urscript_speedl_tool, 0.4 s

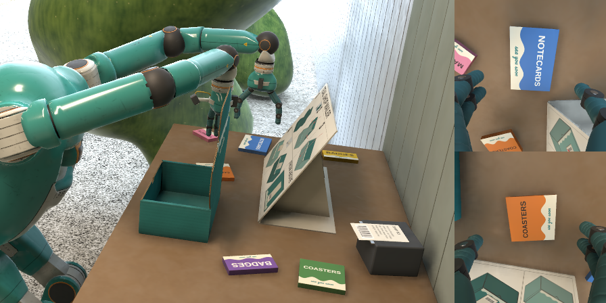R 34 623 1636, 0 100 1, -18 -1 98, 121, tips 0 -70 146, 12 69 146, -12 69 146. L 161 622 1882, 0 100 0, 98 0 -20, 114, tips 0 66 145, 12 -65 146, -12 -65 146. Base. Camera 728, 4 37 93, 99 -10 0

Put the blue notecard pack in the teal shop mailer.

speedl(in_tool([-0.004, 0.002, 0.063, 0.00, 0.00, 0.00]), a=5) # right
rq_move(25) # right
set_thumb([0.000, 0.012, 0.002]) # right
set_index([0.000, -0.010, 0.003]) # right
set_middle([0.000, -0.010, 0.003]) # right
speedl(in_tool([0.004, 0.003, 0.043, 0.00, 0.00, 0.00]), a=5) # left
rq_move(46) # left
set_thumb([0.000, -0.014, 0.000]) # left
set_index([0.000, 0.013, 0.000]) # left
set_middle([0.000, 0.013, 0.000]) # left
set_base([0.000, 0.000, 0.000])
